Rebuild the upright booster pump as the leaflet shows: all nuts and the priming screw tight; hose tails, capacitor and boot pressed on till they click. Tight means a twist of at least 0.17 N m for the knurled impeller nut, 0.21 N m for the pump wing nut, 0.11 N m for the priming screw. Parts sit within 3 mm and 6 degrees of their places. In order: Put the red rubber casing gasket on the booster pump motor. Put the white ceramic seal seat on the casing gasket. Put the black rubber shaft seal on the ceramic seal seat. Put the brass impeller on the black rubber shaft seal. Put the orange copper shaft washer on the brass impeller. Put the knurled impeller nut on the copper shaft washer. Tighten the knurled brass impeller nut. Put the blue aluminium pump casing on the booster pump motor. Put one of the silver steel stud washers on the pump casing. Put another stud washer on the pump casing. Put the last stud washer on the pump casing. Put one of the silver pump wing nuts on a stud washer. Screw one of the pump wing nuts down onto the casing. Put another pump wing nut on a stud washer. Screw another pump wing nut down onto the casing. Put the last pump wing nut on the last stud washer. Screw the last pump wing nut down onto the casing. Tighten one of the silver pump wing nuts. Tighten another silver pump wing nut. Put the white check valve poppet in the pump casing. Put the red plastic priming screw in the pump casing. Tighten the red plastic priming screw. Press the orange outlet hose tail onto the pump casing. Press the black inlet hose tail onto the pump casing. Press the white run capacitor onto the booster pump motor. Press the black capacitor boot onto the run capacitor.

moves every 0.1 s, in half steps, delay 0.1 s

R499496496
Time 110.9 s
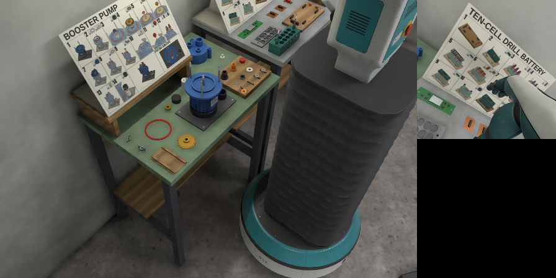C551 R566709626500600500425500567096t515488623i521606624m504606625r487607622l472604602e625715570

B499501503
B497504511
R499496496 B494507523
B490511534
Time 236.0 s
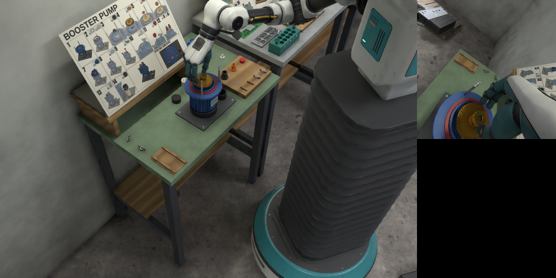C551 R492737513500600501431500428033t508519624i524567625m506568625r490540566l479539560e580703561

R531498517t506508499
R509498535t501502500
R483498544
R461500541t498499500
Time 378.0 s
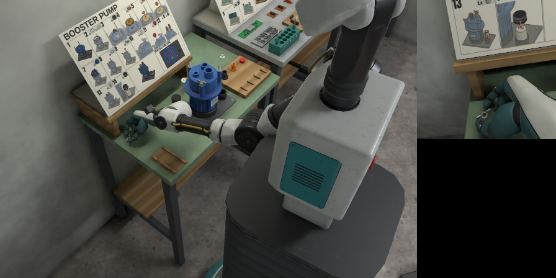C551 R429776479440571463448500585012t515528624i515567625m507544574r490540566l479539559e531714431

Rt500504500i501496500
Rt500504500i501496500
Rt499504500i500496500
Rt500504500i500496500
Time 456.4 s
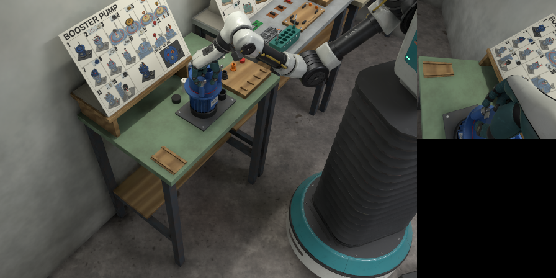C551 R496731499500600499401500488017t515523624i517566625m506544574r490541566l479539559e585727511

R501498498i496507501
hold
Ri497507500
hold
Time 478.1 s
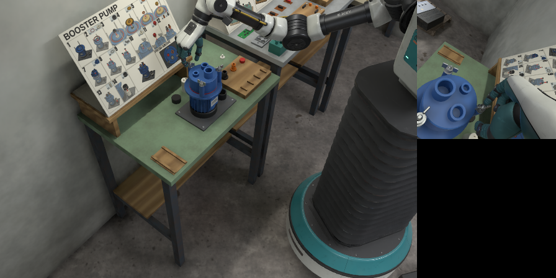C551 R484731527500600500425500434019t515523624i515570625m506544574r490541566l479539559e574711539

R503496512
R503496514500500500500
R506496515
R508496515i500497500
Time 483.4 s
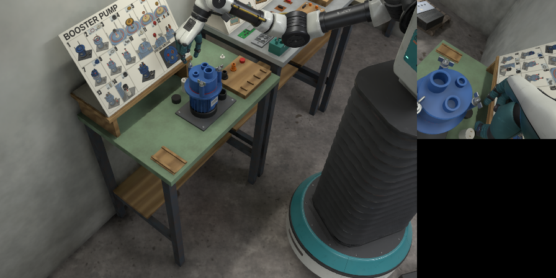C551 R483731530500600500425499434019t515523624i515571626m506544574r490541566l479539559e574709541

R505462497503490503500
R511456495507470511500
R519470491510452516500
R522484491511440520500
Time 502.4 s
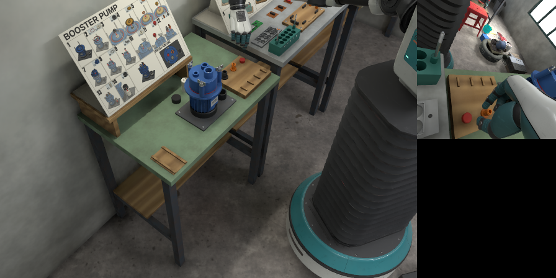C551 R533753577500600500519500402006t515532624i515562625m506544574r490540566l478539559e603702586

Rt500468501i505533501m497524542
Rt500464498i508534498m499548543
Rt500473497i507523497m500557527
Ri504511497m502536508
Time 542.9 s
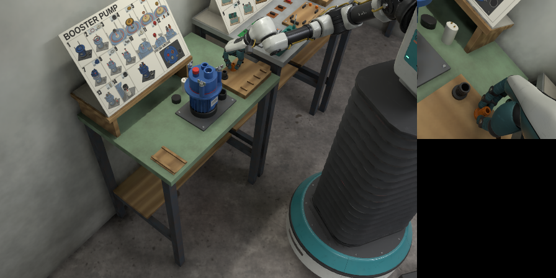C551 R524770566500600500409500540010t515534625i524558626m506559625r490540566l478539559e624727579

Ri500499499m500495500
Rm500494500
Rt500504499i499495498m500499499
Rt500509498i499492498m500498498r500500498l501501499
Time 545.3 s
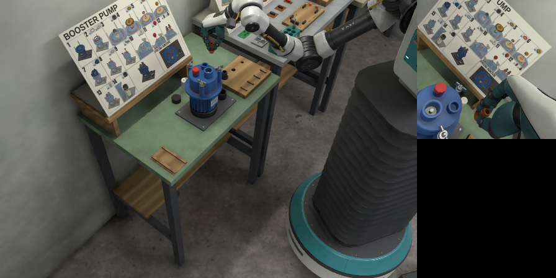C551 R500719530494600500409494540004t515534624i524551626m506555625r490543556l478542551e583726528

R480518466t502510497
R493514487500500498500t501508498i498494498m500496498
hold
hold
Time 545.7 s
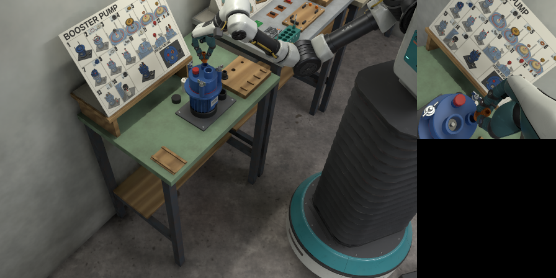C551 R495721522500600500408500540004t516534624i525551626m505555625r490543556l478542551e580722518

R503496497
hold
hold
hold
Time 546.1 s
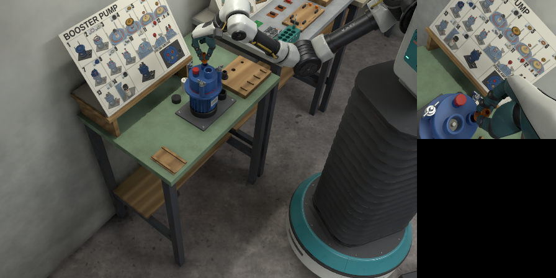C551 R495722522500600500408500540004t515533624i525551626m505555625r490543556l478542551e580722518

R504496499
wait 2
R504498499
R503502497m501497499
R503508497
R503510497
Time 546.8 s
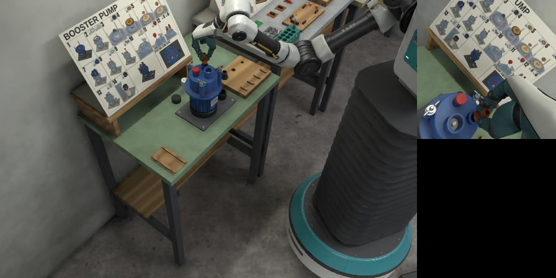C551 R495722522500600500408500540004t515533624i525551626m506555625r490543556l478542551e580722518

R504510499
R502508500
R502512500t501511497i497493497
R502516500t502512496i497492497m499496498
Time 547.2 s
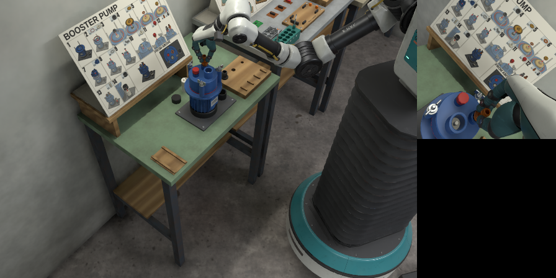C551 R495724522499600500408500540005t515533624i525551626m507555625r490543556l478542551e581723518

R502496500500500500500t502513496
hold
R503496503
R504498501t501512496i497491496m500495498
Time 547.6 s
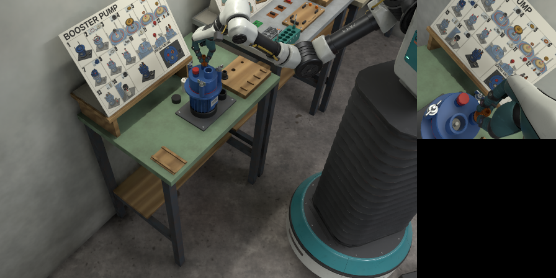C551 R494724522500600499408500540004t516534624i524551626m506555625r490543556l478542551e581723518

hold
hold
R504490499
R502484500
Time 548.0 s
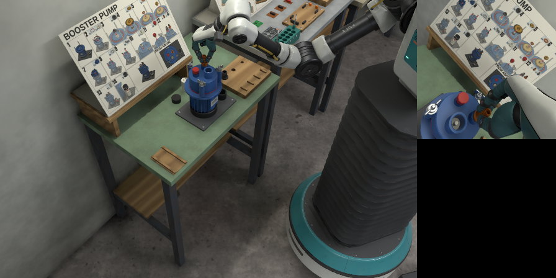C551 R495724522499600499408500540004t515534624i524550625m506555625r490543556l478542551e581724518

R502480500
R502484500
R504490499
hold
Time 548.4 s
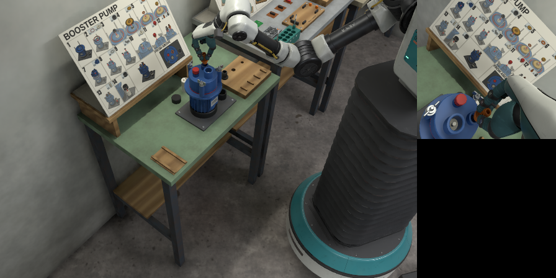C551 R495722522499600499408500540004t515534624i524550625m506555625r490543556l478542551e580723518

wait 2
R501492498
R501490498
R503490497
hold
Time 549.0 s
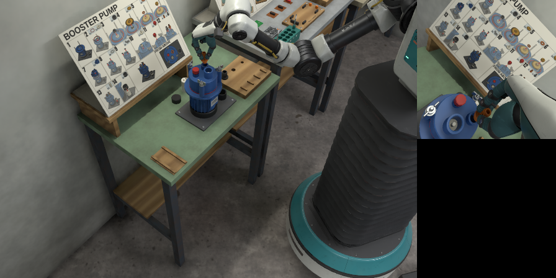C551 R495721522499600499408500540004t515534624i524550625m506555625r490543556l478542551e580722518

hold
R502496500
hold
R502498500
R504502499499500502500
R504508499497500505500
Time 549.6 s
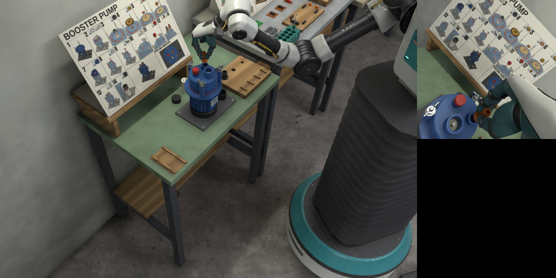C551 R495721522499600499408500540004t515534624i524550625m506555625r490543556l478542551e580722518

R504510499497500507500
R504510499497500507500
R502508500
R502510500
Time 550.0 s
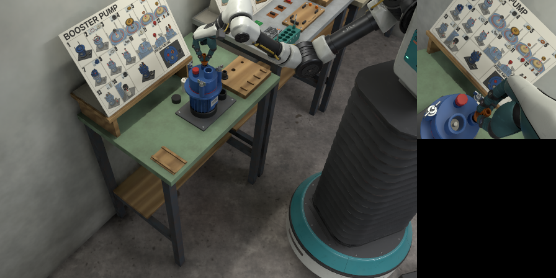C551 R495723522496600498408497540004t515534624i524550625m506555625r490543556l478542551e582724519

R502508500
R504512499
R502510500
R502510500
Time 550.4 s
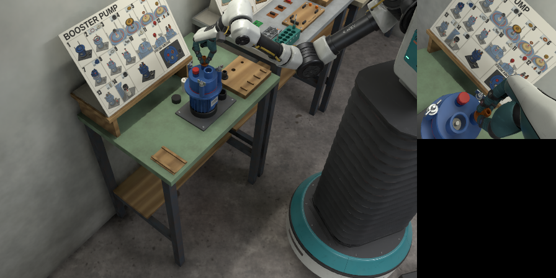C551 R495726522495600497408497540004t515534624i524550625m506555625r490543556l478542551e583726520

R502512501
R502512501
R502496500500500500500
Rm500497500
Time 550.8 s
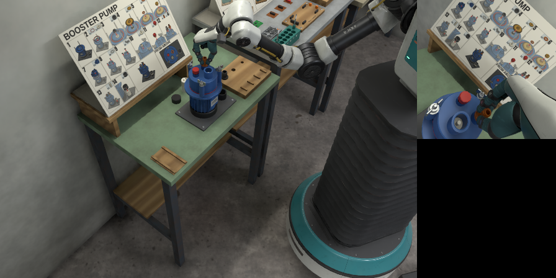C551 R495726521495600497408496540004t515533624i524550625m506554625r490543556l478542551e584727520

hold
R502498501
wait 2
R502494501501500498500
R502490501
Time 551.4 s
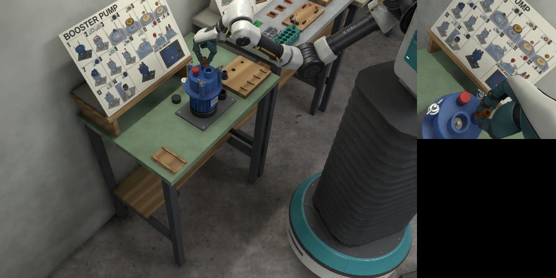C551 R495726521495600497408497540004t515533624i524550625m506554625r490543556l478542551e583726520

hold
hold
R504496499
hold
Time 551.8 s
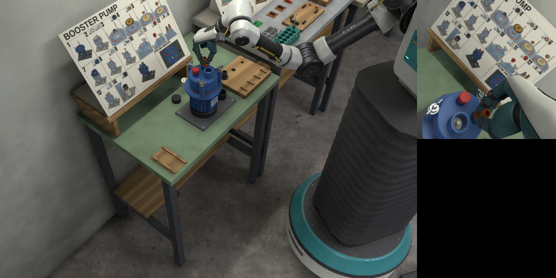C551 R495726521496600498408498540004t515533624i524550625m506554626r490543556l478542551e583726520

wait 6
Rm500497498
Rt501506499i499496499m500498499
Rt500499500i500501500m500500501
Rt500498500i500502500m500502500
Rt500496500i500504500m500504500
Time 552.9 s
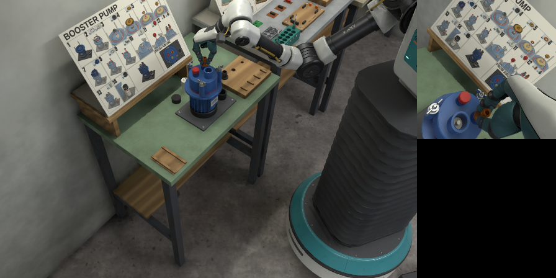C551 R495726522496600498408497540006t515532624i524551626m506555626r490543556l478542551e583726520

Rt500491500i501514500m500513499r500499502l500499502
Rt500493500i501514499r500499503l500499503
Rt500499500i499511500m500507500r500498507l501498506
Rt500503500i499504500r500500505l501499504
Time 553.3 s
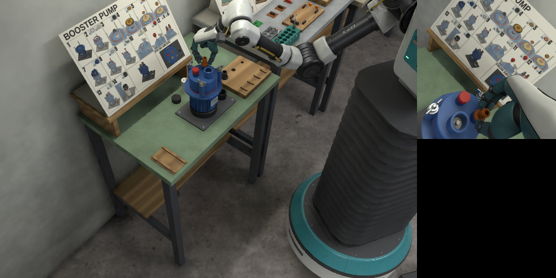C551 R495726522496600498408497540025t515524624i525563625m506565625r490542557l478541552e583726520

R501482498r500500503
R502460500m500499500r500500502l500500502
R512466516499500506500r500500502
R527498537502500516500r500500502l500500502
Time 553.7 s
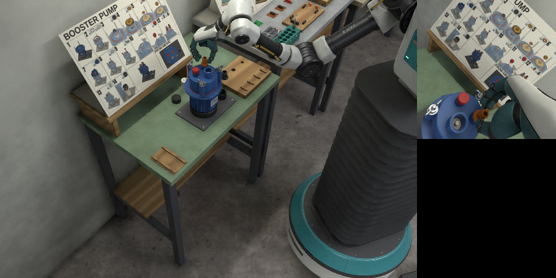C551 R495723522496600498408497540025t515527624i524567625m506567626r490541563l478540557e582725519

R542544558503500522500r500500502
R547568567506500525500
R549582569505500519500r500499501l501500501
R549586569r500499501
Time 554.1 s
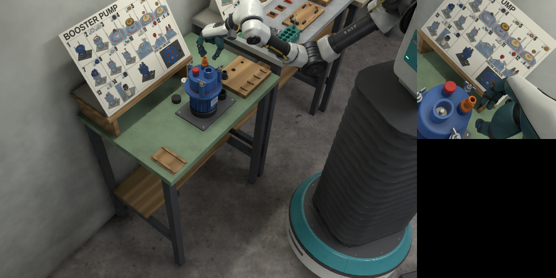C551 R500728531484599500409485540024t515527624i524567625m506566625r490541565l478540559e592734532

R547586567501500496500l501499501
R543586568500500484500
R538582565500502475500
R535576560499502471500
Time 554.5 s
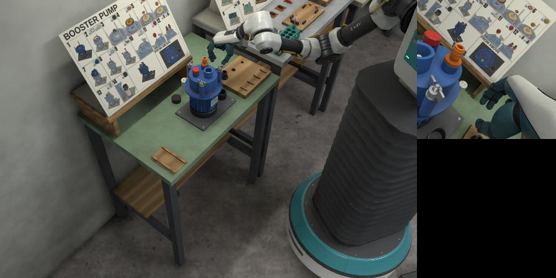C551 R509745544484599501409485539024t515527624i524567625m506566625r490540566l479539560e609738553

R527564543498500476500
R516550523498500484500
R506530509
R502512501
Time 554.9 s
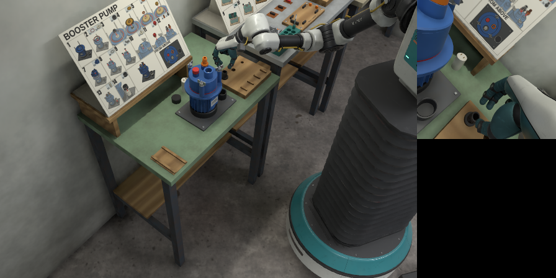C551 R515759553499600500408499540024t515527624i524567625m506566625r490540566l479539560e613735563

hold
hold
R501510498t500496500i500504500m500504500
R500524498
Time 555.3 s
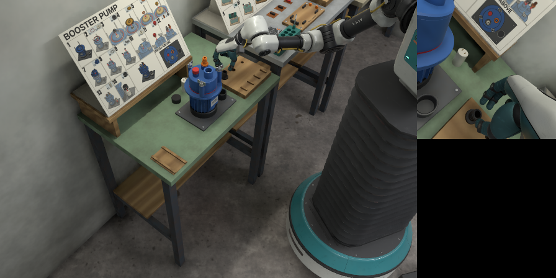C551 R515761554500600500408500540024t515527624i524567625m506566625r490540566l479539560e613735562

R500534498
R500532498
R502526500
R501518498
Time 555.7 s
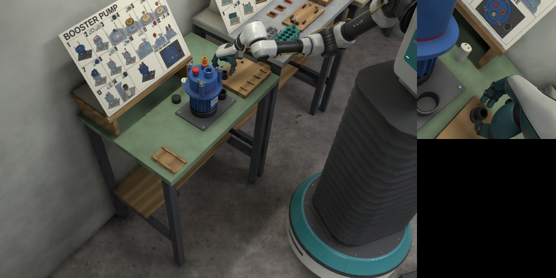C551 R514768554500600500408500540032t515523624i524571625m506570626r490540566l479539560e614737560

hold
hold
R502496500
hold
hold
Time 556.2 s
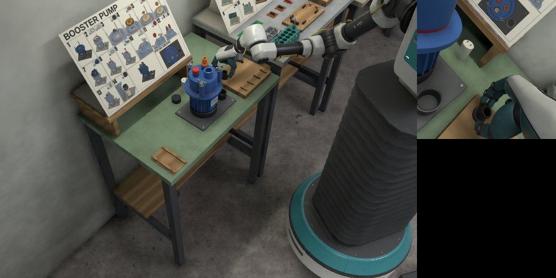C551 R514770554500600500408500540032t515523624i524571625m506570626r490540566l479539560e615738559

Rt500506500i500495500m500495500
hold
Rt500506500i500495500m500495500
Rt500505500i500494500m500494500
Rt500504500i500495500m500495500
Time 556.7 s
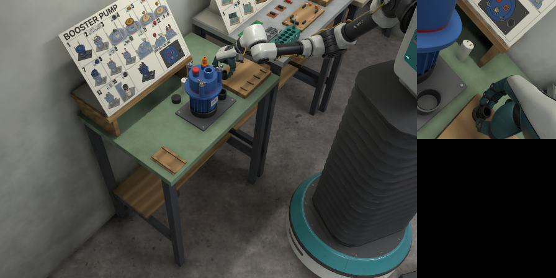C551 R514770554500600500408500540022t515529625i524566625m506565626r490540566l479539560e615738559

Rt500505500i500494500m500494500
Rt500499500i500494500m500494500
Rt500502499i500499499m500499499
Rt500508498i499498499m500498498r500500499l500500499
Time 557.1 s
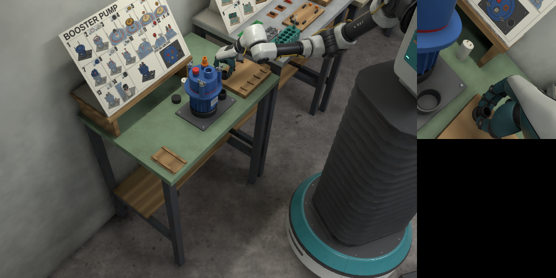C551 R514769554500600500408500540014t515531625i524560626m506559626r490540566l479539560e615738559

Rt501514496i499497498m500497498r500500497l500500498
Rt501515495i498494498m500494497l501500497
Rt501514496r500500497
Rt501512496i499493498r500500497l501501497
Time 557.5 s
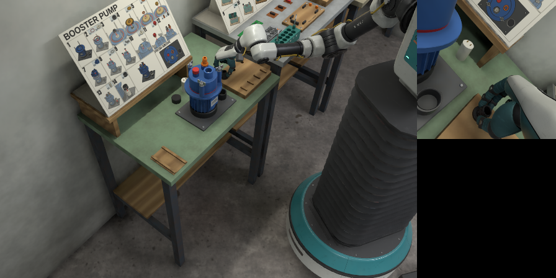C551 R514770554500600500408500540011t515533624i524560625m506560625r490540564l479539558e615738559

Ri499493498r500500497
Rr500500497l500500498
Rr500501497l500500498
hold
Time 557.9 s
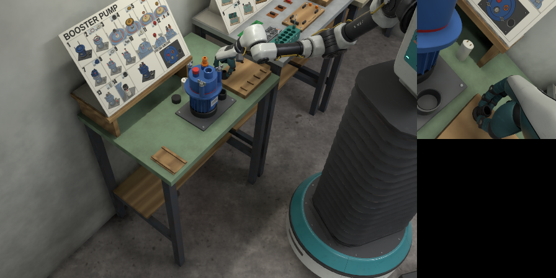C551 R514770554500600500408500540011t516533624i524560625m506559625r490540560l479539554e615738559

R501494498r500501498l500501498
R501478498
R503458495500500502500r500501498l500501498
R508432484502500508500
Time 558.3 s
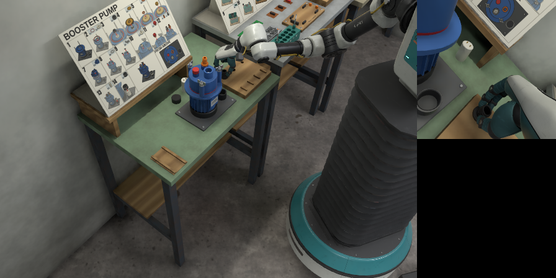C551 R514769554500600500408500540011t516533624i524560625m506559625r490541558l479540552e615738559

R515416468501500514500
R522402454502500518500t500512497m500494498r499501499l500501499
R526394446503500520500
R525388441500500518500
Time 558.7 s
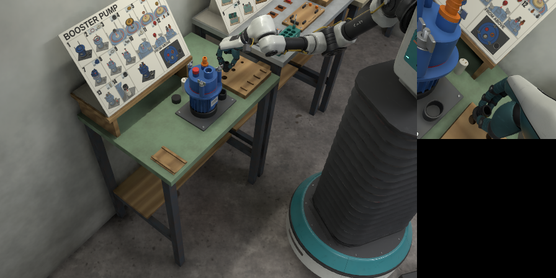C551 R517752548491600501409491540011t515533624i524560625m506559625r490542556l478541551e615737561

R525386439500500516500
R520388438500500510500
R513392435
R493398428501500496500
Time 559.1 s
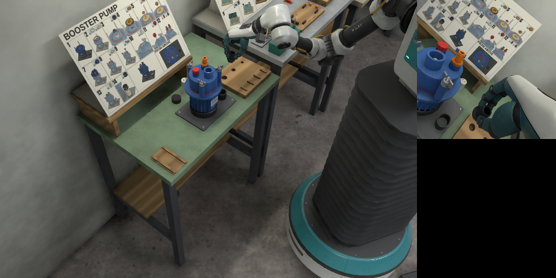C551 R521731537481598502410482540011t515533624i524560625m506559625r490542556l478542551e610740551

R469412421499500488500
R439438418498500482500
R419462420499500480500
R411482429499500480500
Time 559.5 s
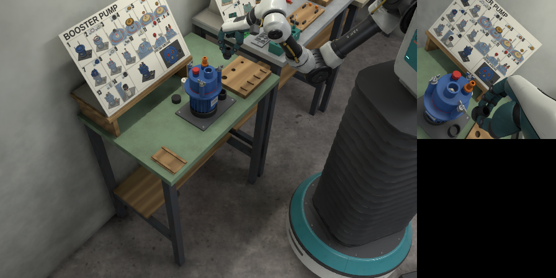C551 R513717522489599501409489541011t515533624i524560625m506559625r490542556l478542551e592735523

R420494441500500484500
R441508459499500488500
R467520475
R487516489500500498500
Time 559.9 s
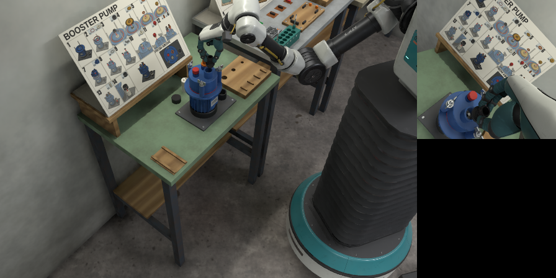C551 R500717512500600501409500540011t515533624i524560625m506559625r490542556l478542551e581722508

hold
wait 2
R502498500
R502502501
R505504503t502512496r500501500
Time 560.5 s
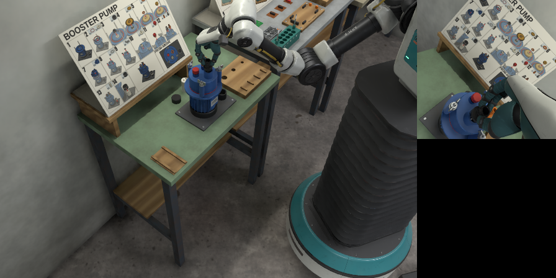C551 R498719511500600500409500540011t515533624i524560625m506559625r490542556l478542551e581722507

R504508501
R504508499
R502508500
R502508500
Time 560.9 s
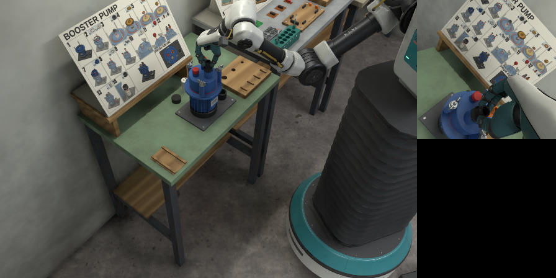C551 R499721512500600500409500540011t515533624i524560625m506559625r490543556l478542550e582723508

R502508500
R502512500
R502514500
R502498500500500500500
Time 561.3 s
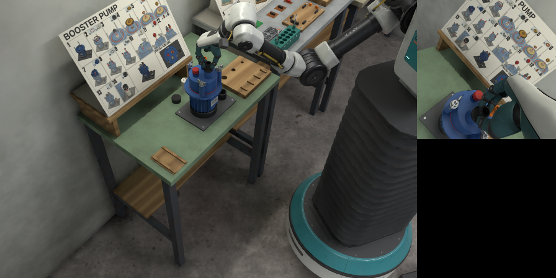C551 R499722511500600500409500540011t515532624i524559625m506558625r490543556l478542550e582724508

Rm500497499
hold
hold
R502498500
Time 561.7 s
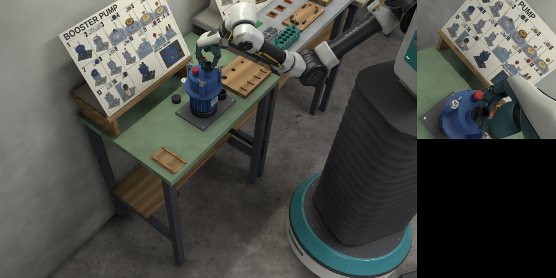C551 R499722511500600500409500541011t515532624i524559625m506558625r490543556l478542550e582724508

hold
hold
R502496500
R502492500
R502490500
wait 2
Rt501510497i499496499m500498499
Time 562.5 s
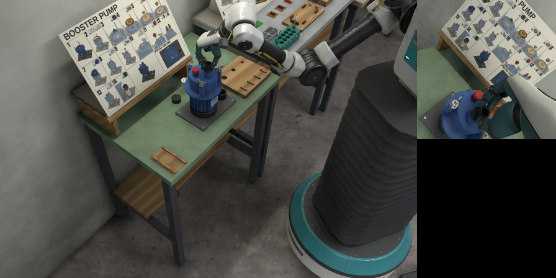C551 R499722511500600500409500540012t515532624i524559625m506558625r490543556l478542550e582723508

Rt500503500i500499500m500499500
Rt500499500i500501500m500501500
Rt500497500i500503500m500503500
Rt500495500i500506500m500507500
Rt500492499i500509500m500511500r500499502l500499501
Rt500495500m500508500r500498506l501498505
